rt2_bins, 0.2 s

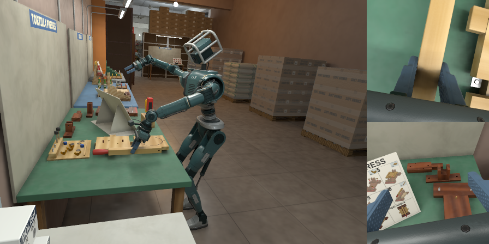R 544 -398 1196, 87 1 -49, 8 -99 13, 110. L 570 472 870, 44 0 -90, 1 -100 0, 30. Base. Camera 683 1632 1387, -30 -91 -29, -95 29 8

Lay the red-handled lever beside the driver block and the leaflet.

0 128 128 128 128 128 128 0 126 124 138 128 128 124 214 128 128 128
